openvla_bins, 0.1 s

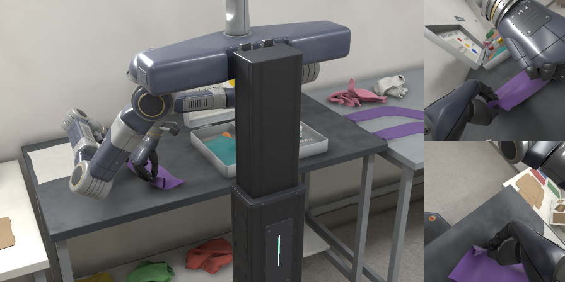R -192 117 1757, 21 81 54, -79 47 -40, 0, tips 16 38 125, 25 49 125, 8 50 127, -10 43 56, -22 41 51. L -285 60 1865, 20 81 55, -78 47 -41, 0, tips 15 -45 122, 23 -57 125, 6 -58 123, -11 -43 56, -22 -42 51. Base. Camera 924, -3 -89 -45

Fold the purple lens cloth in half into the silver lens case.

127 129 127 128 128 128 0 128 128 128 128 128 128 128 128 128 128 128 128 128 128 128 128 128 128 128 128 128 1 128 128 128 128 128 128 128 128 128 128 128 128 128 128 128 128 128 128
